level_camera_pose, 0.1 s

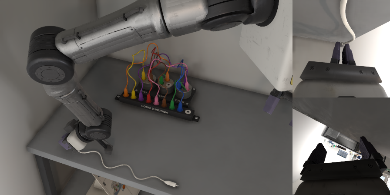R 398 844 863, -48 71 -52, 85 52 -7, 94. L -252 948 858, -66 71 25, -35 0 -94, 11. Base. Camera 1827, 0 66 75, 100 0 0
R600711466452571448585552493094 L437737465434571525465500406011 B500500500

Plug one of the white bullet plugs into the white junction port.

L444730468440578515478501403000
